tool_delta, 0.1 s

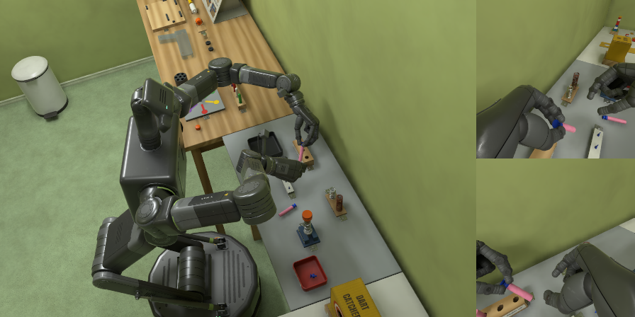R 28 1326 1069, 31 72 62, 89 0 -45, 13, tips 15 27 125, 15 67 125, 6 43 74, -10 40 66, -21 39 59. L 53 1329 1167, -28 78 -56, -89 1 46, 5, tips 15 -36 124, 24 -54 125, 6 -58 125, -10 -43 56, -22 -42 51. Base. Camera 1466, -11 76 64, 99 14 0

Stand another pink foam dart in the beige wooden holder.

R511495514515504486501t500500500i500500500m500500500r500500500l500500500 L485510490499470501495t501489496i499505498m500505498r499500500l501501501 B500500500
